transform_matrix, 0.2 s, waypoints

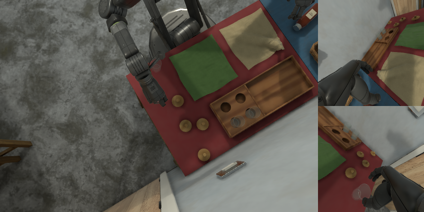R 270 -494 900, 1 0 -100, 100 -8 1, 56, tips 15 11 125, 24 82 125, 6 83 125, -10 40 66, -21 39 60. L 373 183 978, 1 0 -100, -79 61 0, 68, tips 15 -6 124, 24 -88 125, 6 -88 125, -10 -40 67, -21 -39 60. Base. Camera 454 -646 2057, -12 11 -99, 66 75 0
right matrix: 0.084 0.996 0.006 0.270 0.996 -0.084 0.001 -0.494 0.001 0.006 -1.000 0.900; gripper: 0.056; thumb: 0.015 0.011 0.125; index: 0.024 0.082 0.125; middle: 0.006 0.083 0.125; ring: -0.010 0.040 0.066; little: -0.021 0.039 0.060
left matrix: -0.610 -0.793 0.005 0.373 -0.793 0.610 0.001 0.183 -0.004 -0.004 -1.000 0.978; gripper: 0.068; thumb: 0.015 -0.006 0.124; index: 0.024 -0.088 0.125; middle: 0.006 -0.088 0.125; ring: -0.010 -0.040 0.067; little: -0.021 -0.039 0.060
base: 0.000 0.000 0.000

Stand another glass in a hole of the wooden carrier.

right matrix: 0.080 0.997 0.002 0.265 0.997 -0.080 -0.002 -0.498 -0.002 0.002 -1.000 0.893; ring: -0.010 0.041 0.065
left matrix: -0.604 -0.797 0.006 0.373 -0.797 0.604 -0.001 0.183 -0.002 -0.005 -1.000 0.978; gripper: 0.067; thumb: 0.015 -0.005 0.124; index: 0.024 -0.089 0.125; ring: -0.010 -0.040 0.066
